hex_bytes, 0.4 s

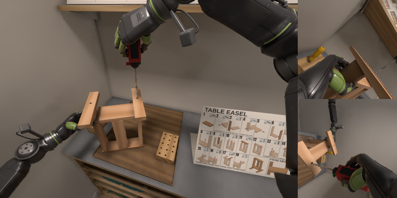R -48 118 407, -12 72 68, -96 8 -26, 36, tips 15 22 124, 22 73 125, 4 72 125, -12 70 122, -27 69 109. L -242 388 362, 98 0 21, 21 2 -98, 53, tips 16 -14 124, 21 -81 125, 4 -82 125, -12 -82 122, -27 -77 109. Base. Head -13 38. Camera 640, 0 61 79, 100 0 0

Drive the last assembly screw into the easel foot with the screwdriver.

82B81682A800800800C8B80080080080080080080080080080080080080080080080080080080080080099C800800800800800800800800800800800800800800800800800800800800
